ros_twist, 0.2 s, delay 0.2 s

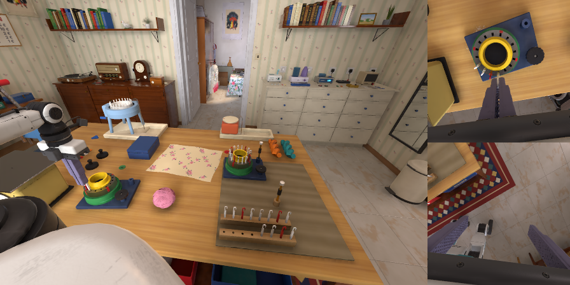R 432 -250 384, 0 0 -100, 0 -100 0, 128. L 107 717 137, 0 0 -100, 58 -81 0, 3. Base. Head 46 32. Camera 133 64 574, 59 61 -52, 72 -70 0

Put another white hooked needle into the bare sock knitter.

right_twist: {linear: {x: 0.000, y: 0.000, z: 0.000}, angular: {x: 0.00, y: 0.00, z: 0.00}}
right_gripper: {position: 0.128}
left_twist: {linear: {x: -0.001, y: -0.001, z: -0.028}, angular: {x: 0.00, y: 0.00, z: 0.00}}
left_gripper: {position: 0.000}
cmd_vel: {linear: {x: 0.000, y: 0.000}, angular: {z: 0.00}}
head: {pan: 0.00, tilt: 0.00}
